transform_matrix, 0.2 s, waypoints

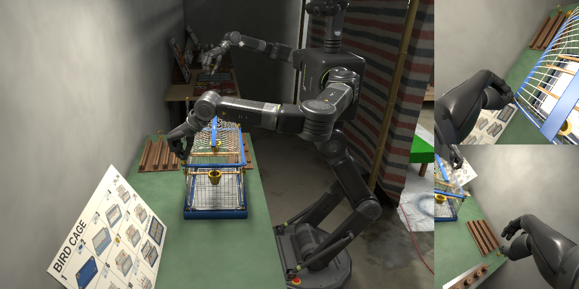R 489 -292 376, 27 23 -94, 72 60 35, 17, tips 15 31 124, 24 63 125, 7 63 125, -10 41 65, -21 39 60. L 566 376 257, 1 0 -100, -90 43 -1, 0, tips 15 -42 124, 23 -51 125, 6 -49 124, -10 -40 63, -21 -39 57. Base. Camera 443 1301 752, 1 -90 -44, -100 0 -2
right matrix: -0.643 0.718 0.266 0.489 0.766 0.602 0.226 -0.292 0.002 0.349 -0.937 0.376; gripper: 0.017; thumb: 0.015 0.031 0.124; index: 0.024 0.063 0.125; middle: 0.007 0.063 0.125; ring: -0.010 0.041 0.065; little: -0.021 0.039 0.060
left matrix: -0.432 -0.902 0.013 0.566 -0.902 0.432 0.000 0.376 -0.005 -0.012 -1.000 0.257; gripper: 0.000; thumb: 0.015 -0.042 0.124; index: 0.023 -0.051 0.125; middle: 0.006 -0.049 0.124; ring: -0.010 -0.040 0.063; little: -0.021 -0.039 0.057
base: 0.000 0.000 0.000

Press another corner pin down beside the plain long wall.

right matrix: -0.643 0.719 0.264 0.490 0.766 0.602 0.226 -0.292 0.003 0.347 -0.938 0.375; little: -0.021 0.039 0.059
left matrix: -0.433 -0.901 -0.002 0.565 -0.901 0.433 0.001 0.376 0.000 0.002 -1.000 0.248; thumb: 0.016 -0.051 0.122; index: 0.023 -0.050 0.124; middle: 0.006 -0.045 0.124; ring: -0.010 -0.041 0.061; little: -0.021 -0.040 0.055
